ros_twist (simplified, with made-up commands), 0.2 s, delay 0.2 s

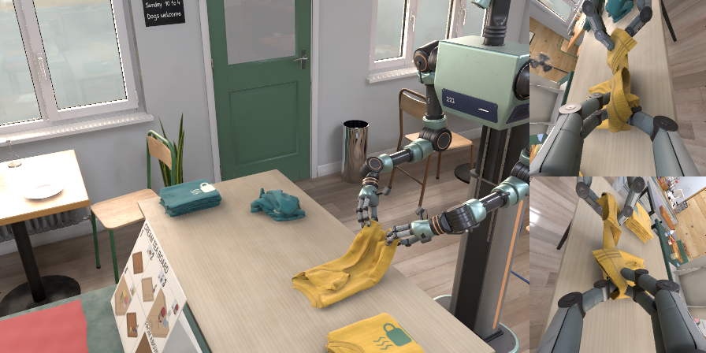R 462 -65 128, 55 64 -54, 70 -1 71, 0, tips 0 -6 143, 12 11 145, -12 9 145. L 459 53 125, 54 -65 -54, -71 1 -71, 0, tips 0 5 142, 12 -9 145, -12 -10 145. Base. Camera 1442 1080 1035, -41 -80 -43, -88 47 -4

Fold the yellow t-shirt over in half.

right_twist: {linear: {x: 0.010, y: 0.000, z: -0.006}, angular: {x: 0.00, y: 0.02, z: 0.00}}
right_gripper: {position: 0.000}
right_thumb: {thumb_x: 0.000, thumb_y: 0.000, thumb_z: 0.000}
right_index: {index_x: 0.000, index_y: 0.000, index_z: 0.000}
right_middle: {middle_x: 0.000, middle_y: 0.000, middle_z: 0.000}
left_twist: {linear: {x: 0.014, y: 0.001, z: -0.007}, angular: {x: 0.00, y: 0.02, z: 0.00}}
left_gripper: {position: 0.000}
left_thumb: {thumb_x: 0.000, thumb_y: 0.000, thumb_z: 0.000}
left_index: {index_x: 0.000, index_y: 0.000, index_z: 0.000}
left_middle: {middle_x: 0.000, middle_y: 0.000, middle_z: 0.000}
cmd_vel: {linear: {x: 0.249, y: -0.002}, angular: {z: -0.01}}
